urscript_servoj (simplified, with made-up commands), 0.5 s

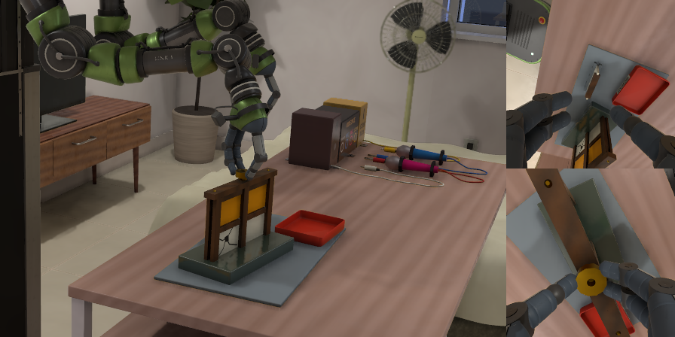R joints -22 26 74 -27 -73 -135, 641 -40 207, -4 0 -100, -93 37 4, 22, tips 0 -21 145, 12 17 146, -12 19 146. L joints 6 -3 121 -2 -76 -159, 502 243 263, 8 -19 -98, 92 39 0, 39, tips 0 29 146, 12 -27 147, -12 -27 147. Torso joints 843. Base. Camera 1440 -1504 700, -45 85 -28, 87 48 6
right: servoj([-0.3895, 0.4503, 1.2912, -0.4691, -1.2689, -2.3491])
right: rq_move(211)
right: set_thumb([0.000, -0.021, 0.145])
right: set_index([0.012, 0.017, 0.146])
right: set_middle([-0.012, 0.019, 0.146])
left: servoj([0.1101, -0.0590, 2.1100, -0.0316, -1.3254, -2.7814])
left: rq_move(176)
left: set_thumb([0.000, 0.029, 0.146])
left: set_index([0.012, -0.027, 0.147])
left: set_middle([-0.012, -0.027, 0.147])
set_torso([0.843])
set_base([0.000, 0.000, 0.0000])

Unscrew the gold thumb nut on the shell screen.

right: servoj([-0.3344, 0.4000, 1.3693, -0.1238, -1.1068, -2.9490])
right: rq_move(204)
right: set_thumb([0.000, -0.023, 0.145])
right: set_index([0.012, 0.020, 0.146])
right: set_middle([-0.012, 0.022, 0.146])
left: servoj([0.1102, -0.0582, 2.1084, -0.0318, -1.3247, -2.7815])
left: rq_move(174)
left: set_thumb([0.000, 0.030, 0.146])
left: set_index([0.012, -0.028, 0.147])
left: set_middle([-0.012, -0.028, 0.147])
set_base([0.000, 0.000, -0.0003])
